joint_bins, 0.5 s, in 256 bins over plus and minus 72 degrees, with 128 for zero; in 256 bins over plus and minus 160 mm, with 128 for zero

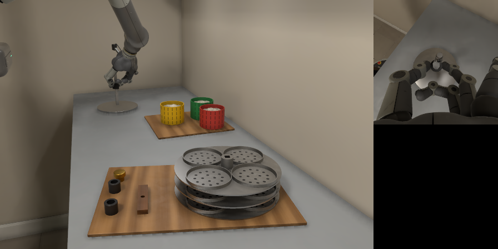R joints 7 62 38 91 -5 46 -25, 553 361 122, -24 57 -78, 92 39 0, 24, tips 0 -23 176, 30 127 155, 0 24 180, -30 -25 119. Torso joints 917. Base. Camera 278 -1125 434, 37 87 -33, 92 -39 -1

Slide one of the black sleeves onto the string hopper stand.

133 150 132 118 125 128 118 15 128 128 128 128 128 128 128 128 128 128 128 128 128 128 128 128
